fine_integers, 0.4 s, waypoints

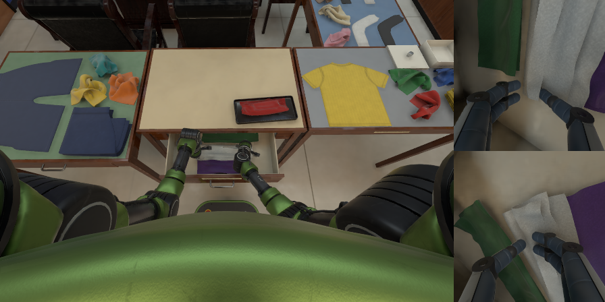R 478 -89 662, 34 0 -94, -89 33 -32, 10, tips 0 -14 145, 12 13 147, -12 13 146. L 489 163 668, 47 0 -88, -88 -1 -47, 28, tips 0 23 145, 12 -22 147, -12 -22 147. Base. Head 0 69. Camera 89 0 1638, 36 0 -93, 0 -100 0
47842,-8910,66213,-16430,23248,-2858,965,0,-1406,14521,1152,1284,14669,-1151,1254,14648,48889,16281,66813,-19515,19370,-4872,2781,0,2304,14542,1151,-2192,14664,-1151,-2183,14673,0,0,0,2,11983

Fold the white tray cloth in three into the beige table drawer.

47846,-8921,66202,-16430,23249,-2857,977,0,-1434,14486,1152,1295,14730,-1152,1354,14623,49920,16175,66826,-19518,19373,-4868,2765,0,2236,14534,1151,-2205,14658,-1152,-2196,14667,-9,-3,-1,5,11983
